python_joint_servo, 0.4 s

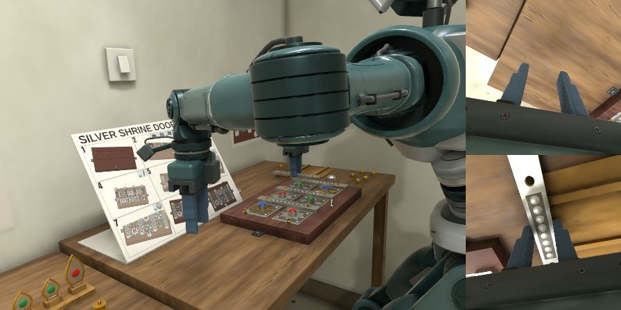R joints 82 51 -99 95 -96 76 -135, 474 -262 26, -1 0 -100, 1 -100 0, 27. L joints 82 92 -87 121 -92 86 -131, 330 410 113, 0 0 -100, 34 -94 0, 40. Torso joints 349. Base. Camera -88 834 359, 60 -77 -21, -80 -60 -5
right.servo_j([1.434, 0.886, -1.729, 1.667, -1.683, 1.322, -2.354])
right.gripper.move(0.027)
left.servo_j([1.435, 1.605, -1.517, 2.114, -1.608, 1.498, -2.280])
left.gripper.move(0.040)
torso.move(0.349)
base.move(0.000, 0.000, 0.000)

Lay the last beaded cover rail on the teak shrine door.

right.servo_j([1.503, 0.884, -1.690, 1.739, -1.641, 1.414, -2.293])
right.gripper.move(0.000)
left.servo_j([1.435, 1.606, -1.518, 2.114, -1.608, 1.497, -2.281])
